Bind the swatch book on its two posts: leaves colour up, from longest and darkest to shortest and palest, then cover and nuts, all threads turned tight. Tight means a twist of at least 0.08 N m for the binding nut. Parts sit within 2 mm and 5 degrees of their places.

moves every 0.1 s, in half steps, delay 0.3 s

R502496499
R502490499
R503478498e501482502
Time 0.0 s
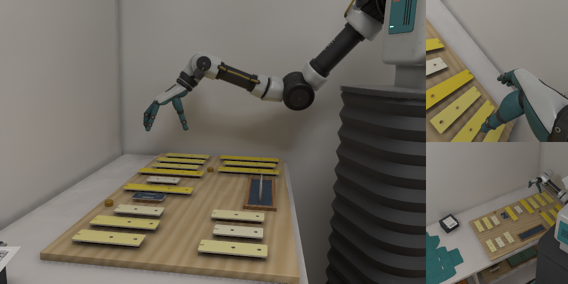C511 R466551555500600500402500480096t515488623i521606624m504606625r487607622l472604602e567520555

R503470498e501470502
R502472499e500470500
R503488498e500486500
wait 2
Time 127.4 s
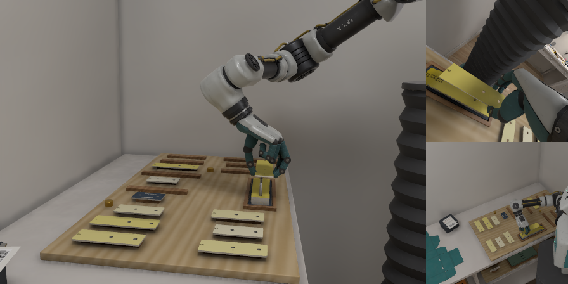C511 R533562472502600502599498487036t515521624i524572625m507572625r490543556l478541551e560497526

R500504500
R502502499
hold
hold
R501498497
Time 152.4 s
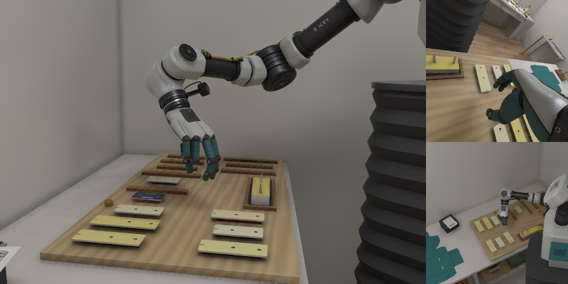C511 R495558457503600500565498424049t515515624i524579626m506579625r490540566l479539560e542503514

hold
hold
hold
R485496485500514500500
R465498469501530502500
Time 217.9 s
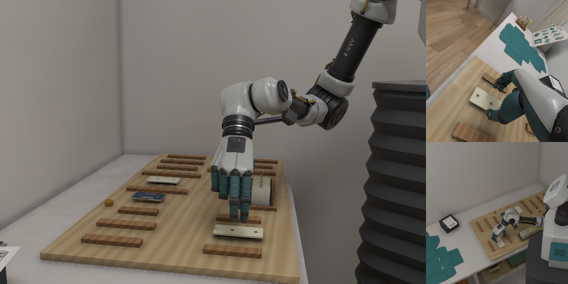C511 R516568426500600498486498401049t515515624i524579626m507579625r490540566l478539560e575527505

R501518497
R501512497
R500506500
R500502500
hold
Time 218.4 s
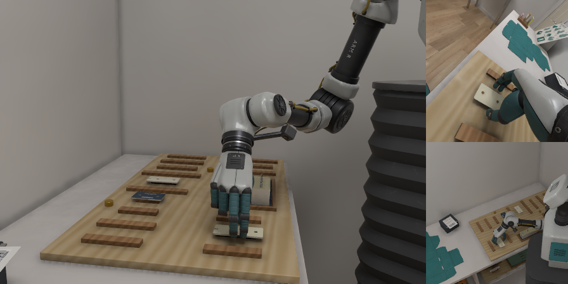C511 R516576426500600498486498401049t515515624i524579626m507579625r490540566l478539560e578529502

hold
hold
Rt500505500i500494500m500495500
hold
Rt500505500i500494500m500495500
Rt500504500i500494500m500495500
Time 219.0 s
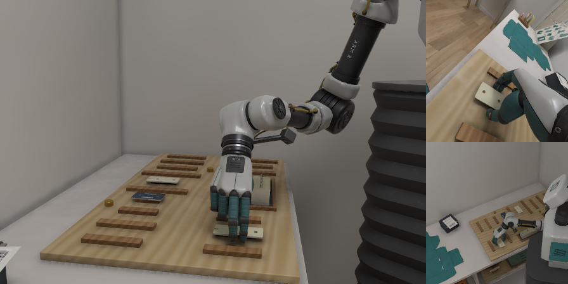C511 R516578426500600498486498401049t515515624i524579626m507579625r490540566l478539560e578529502

Rt500499500i500499500m500495500
Rt500501500i500498500m500499500
Rt501511498i499495499m500497499r500500499l501500499
Rt501521496i499490498m499494498r500500497l501500497
Rt502525494i498488497m499490496
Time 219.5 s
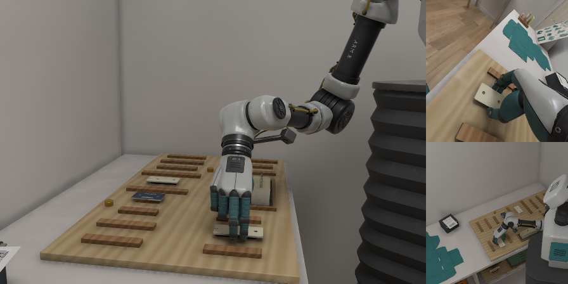C511 R516578426500600498486498401040t515517625i524572626m507572626r490540566l478539560e578529502

Rr500500497l501500497
Rt502524494i498486496m500488496r500500497l501500497
hold
R503486501500502500500m500489497r500500497l500500498
R503462505500508500500i499487497r500500497l500500498
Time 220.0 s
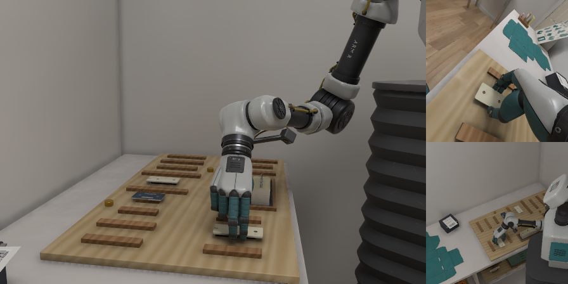C511 R516578426500600498486498401036t515520624i523571626m506572625r490540562l479539556e578529502

R501442518500522500500
R504432537500540500500
R507436549500554500500r499501498l500501499
R508450555500560500500
R506470561502564499500
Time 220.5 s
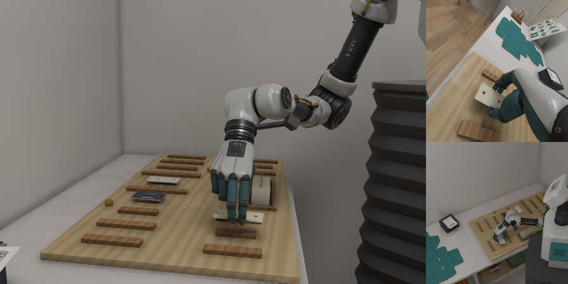C511 R516569429500600498474498404036t515520624i524571625m506572625r491540558l479539553e578527507

R506486563502566499500r500501499l500501499
R506494568501568502500
R506498568501566502500
R508500571502566499500r500502499l500501499
R507500574502568499500
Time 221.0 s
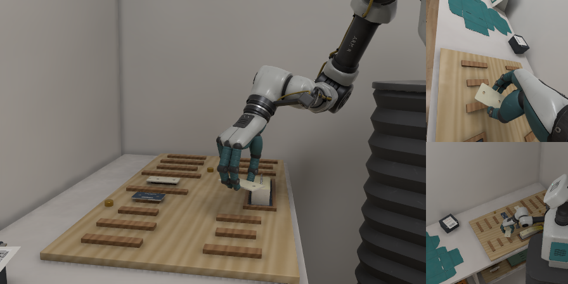C511 R518560446499600499424498434036t515520624i524571625m506572625r490541557l478540552e584518525

R508500571503564501500
R509500566503556501500
R510500554503544501500
R508502543502534499500
R507502528502524499500
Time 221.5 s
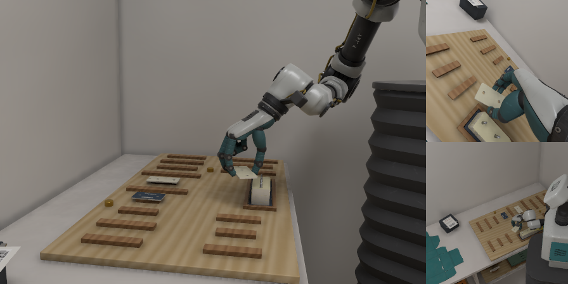C511 R520559466498600499401498489036t515520624i524571625m506572625r490543556l478542551e593511534

R504502516500514500500
R503500505500506500500
R500498500503502501500
hold
hold
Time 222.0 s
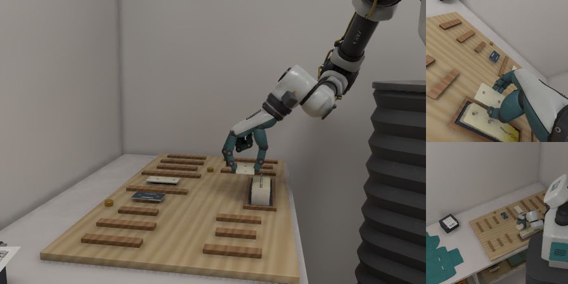C511 R522560475498600500401498513036t515520624i524571625m506572625r490543556l478542551e593506538

hold
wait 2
R502500495
hold
hold
R500498496
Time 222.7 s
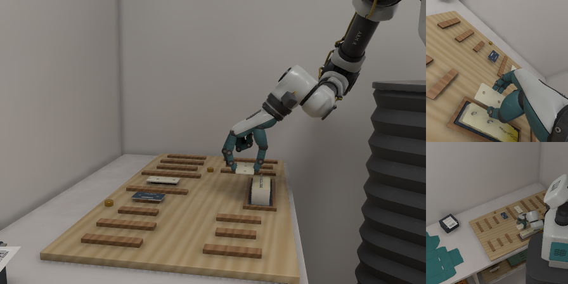C511 R522560476498600501401498514036t515520624i524571625m506572625r490543556l478542551e594507538

hold
R503498496
R521500500500502500500
R538504502
R542506502
R537508500500502500500
R525510500
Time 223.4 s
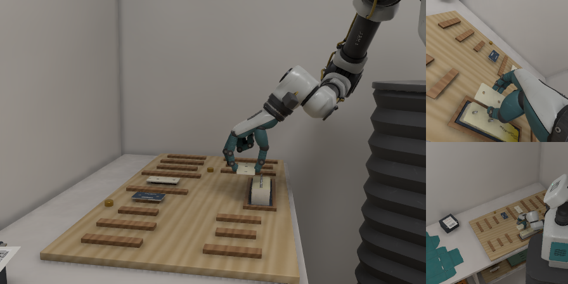C511 R522560475498600501401498514036t515520624i524571625m506572625r490543556l478542551e597508537

R512512498
R503510498
R501508497
R501506497
hold
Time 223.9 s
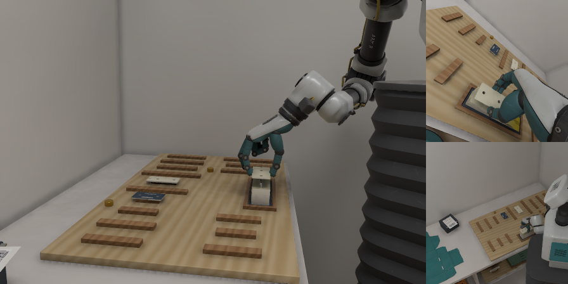C511 R532563477498600501401498515036t515520624i524571625m506572625r490543556l478542551e610511532

R500500496
hold
hold
hold
R501498497
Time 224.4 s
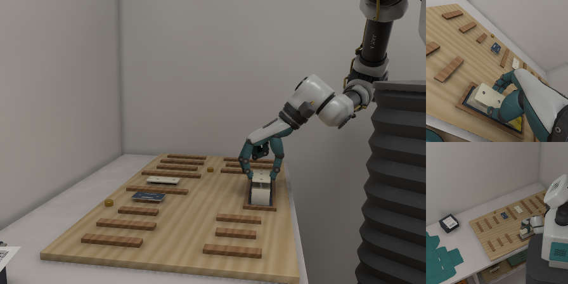C511 R532565477498600500401498515036t515520624i524571625m506572625r490543556l478542551e612511532

R501500497
R501502497
R501504497
R500504496
R500502496
R501502497
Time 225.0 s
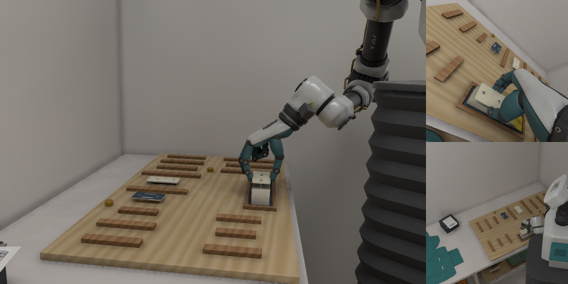C511 R532566477498600500401498515036t515520624i524571625m506572625r490543556l478542551e612511531

R501504497
R501504497
R501504497
R501504497
R500502496
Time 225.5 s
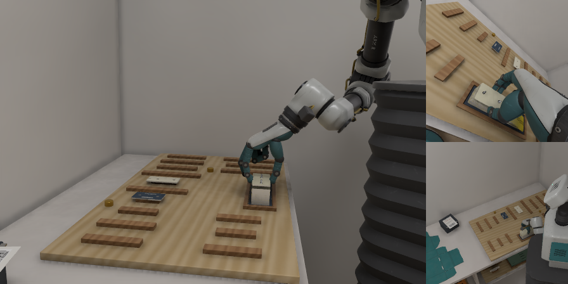C511 R532567477498600500401498515036t515520624i524571625m506572625r490543556l478542551e613512531

R500502496
R501500497
hold
hold
hold
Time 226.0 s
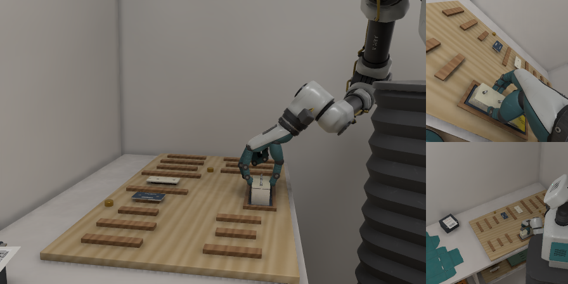C511 R532569476498600500401498515036t515520624i524571625m506572625r490543556l478542551e613513530

Rt501513498i500494499m500494499
Rt500501500i500499500m500499500
Rt500498500i500502500m500502500
Rt500496500i500504500m500504500
Rt500495500i500507500m500507500r500499502l500499501
Rr500497503l501498505
Rt500499500m500503500r500498506l500499504
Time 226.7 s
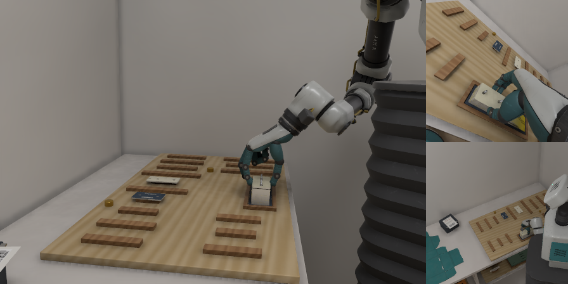C511 R532569477498600500401498515038t515518625i524572626m507572626r490543556l478542551e613512530

Rr500499504l501498504
R501484497l501499504
R501460497r500500502l501499504
R481450486500494500500r500500502l500501503
R444460465502484499500r500500502l500500502
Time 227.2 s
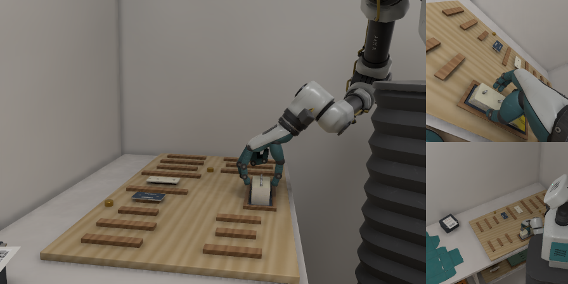C511 R532569477498600500401498515050t514514625i524579626m507579626r490541560l478540555e613512530

R415476451502474499500r500500502l500500501
R403492449502468499500r500500502
R399500455500462500500r500500502
R398500461500458500500
R397500471500456500500
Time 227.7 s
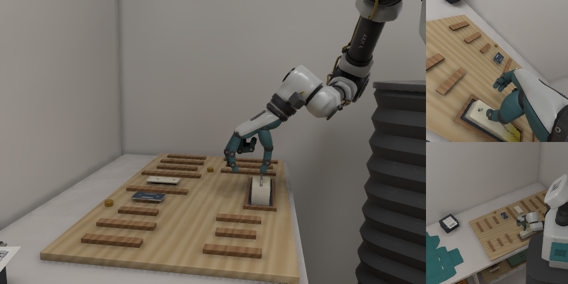C511 R524560472498600501400498507049t515514625i524579626m507579626r490541564l479539559e595511534

R395500481500452500500
R399498492499450498500
R403498504499448498500
R417498515498452501500
R432496522498458501500
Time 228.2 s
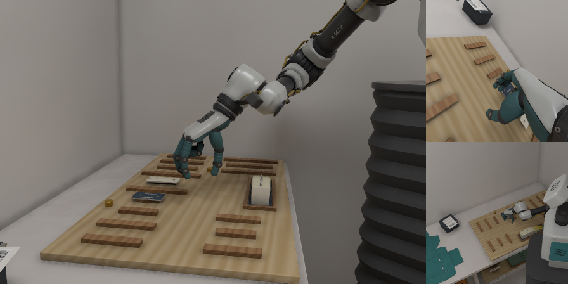C511 R493561463499600501406500465049t515514625i524579626m507579626r490541566l479539559e565501535

R449498528498462501500
R460498534500466500500
R470498540500468500500
R477500545500468500500
R485502552498468501500
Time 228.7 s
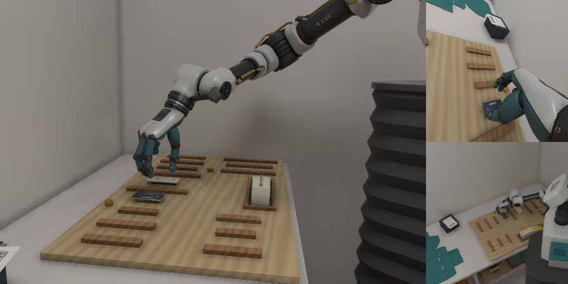C511 R472561468500600500430500429049t515514625i524579626m507579626r490541566l479539559e549489533

R492502559498468501500
R499506567500468500500
R506512577500466500500
R512516578498468501500
R515518576498470501500
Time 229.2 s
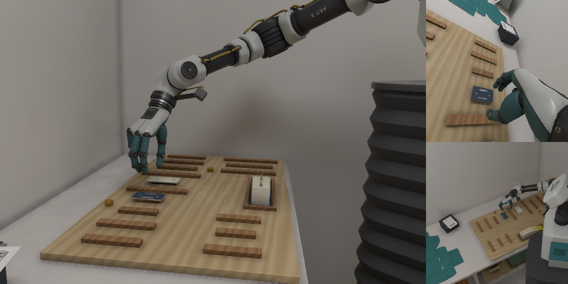C511 R465562481500600499453499412049t515514625i524579626m507579626r490541566l479539559e542481532

R516518562500474500500
R516514546500480500500
R513508532500488500500
R510502517500494500500
R507498508
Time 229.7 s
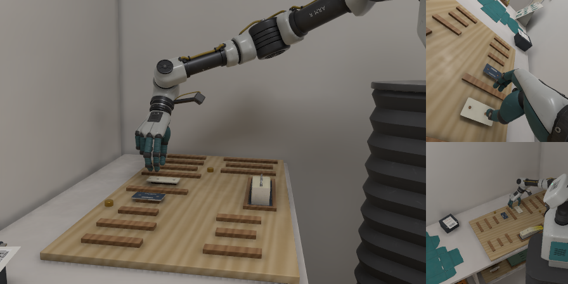C511 R467567502500600498480498402049t515514625i524579626m507579626r490541566l479539559e541483529

R505496502503498501500
R503496498
R501496497500500500500
hold
R503496498
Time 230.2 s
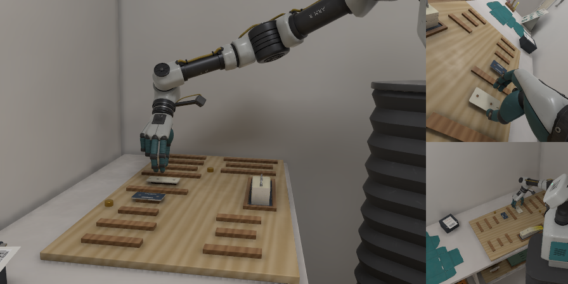C511 R469569507500600498486498401049t515514625i524579626m507579626r490541566l479539559e540485528

R503504498
R503520498
R505530497
R505530497
R503522496
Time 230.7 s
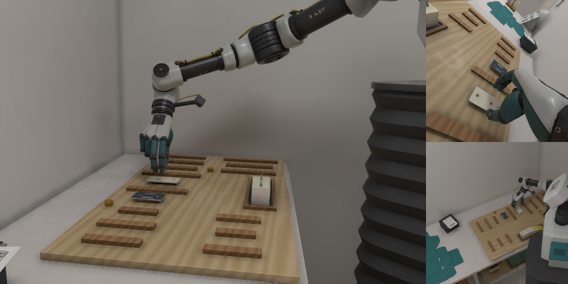C511 R468569507500600498486498401049t515514625i524579626m507579626r490541566l479539559e540486526

R503514496
R505506497
hold
R505496497
R503496498
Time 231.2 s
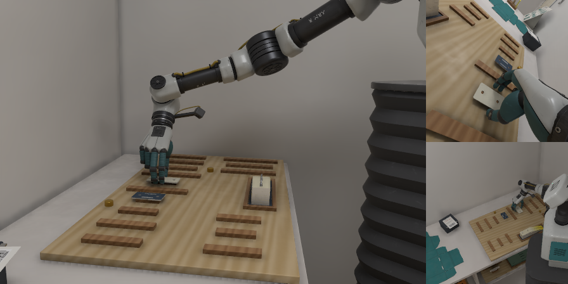C511 R468578507500600498486498401049t515514625i524579626m507579626r490541566l479539559e538493519

hold
hold
hold
Rt501501500
R506492499
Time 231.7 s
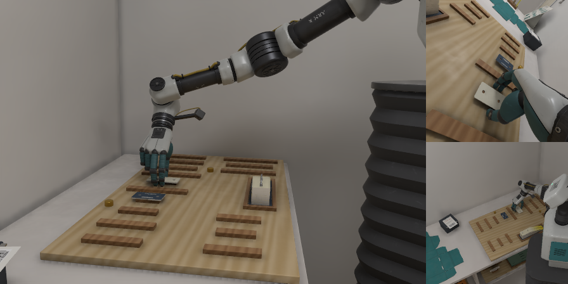C511 R468578507500600498486498401049t515514625i524579626m507579626r490541566l479539559e538494518

R509490500
hold
hold
hold
Rt500505500i500495500m500494500
hold
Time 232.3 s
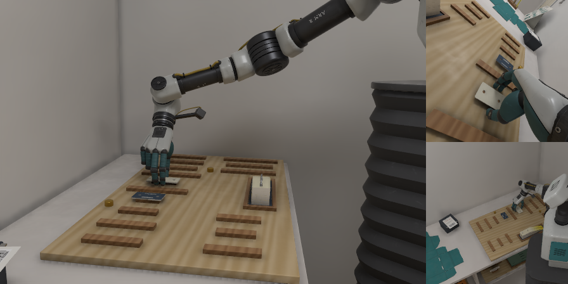C511 R469578507500600498486498401049t515515625i524579626m507579626r490541566l479539559e539493520

Rt500505500i500494500m500494500
R505494497t500505500i500494500m500494500
Rt499500500i500497500m500499500
Rt500509498i499496499m500496498r500500499l500500499
Rt501518496i499493498m499493497r500500497l501500497
Rt502525493i499490497m499489496
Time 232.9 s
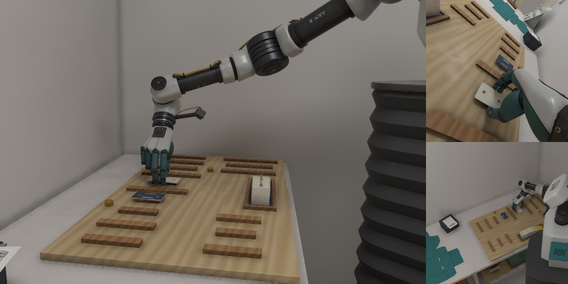C511 R469578507500600498486498401040t515519625i524574626m507574626r490541566l479539559e539493520

Rt502523494i499489497r500500497
Rt502523494i499488497m500488496r500500497l501501497
R502484495500502500500
R500464488500504500500r500500497
R494450469502512499500r500500497l500500498
